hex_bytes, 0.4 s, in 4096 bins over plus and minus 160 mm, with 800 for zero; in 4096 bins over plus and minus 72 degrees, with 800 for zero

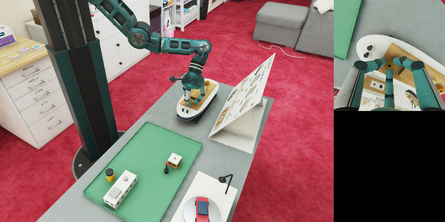R 118 637 802, 0 100 0, 49 0 87, 19, tips 0 -17 152, 16 9 152, -16 9 152. Base. Camera 1516, 1 66 75, 100 -1 0

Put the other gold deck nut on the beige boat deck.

8028058087EC7F6939F7A800800800800800800800800800800800800
